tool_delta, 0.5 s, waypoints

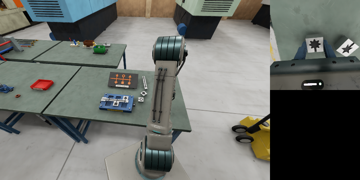R 216 706 449, 1 100 1, -10 0 100, 44. Base. Camera 735, 0 72 70, 100 0 0

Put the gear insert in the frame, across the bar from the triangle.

R553515421500500473490 B500500500
